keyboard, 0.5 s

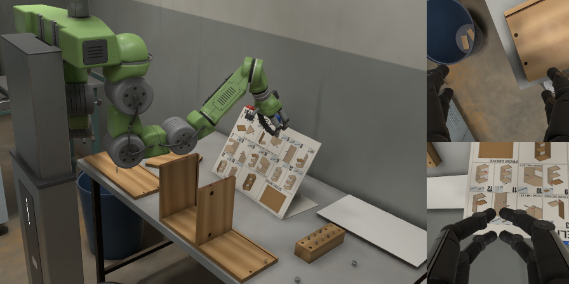R 252 606 1478, 45 87 22, -59 9 80, 3, tips 18 -10 147, 18 10 147, -18 9 147, -18 -9 147. L -501 805 1840, 14 98 12, 30 8 -95, 126, tips 18 74 146, 18 -74 146, -18 -74 146, -18 74 146. Base. Camera 909, 2 41 91, 100 -5 0

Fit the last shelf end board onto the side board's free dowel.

B -51 12 15.7
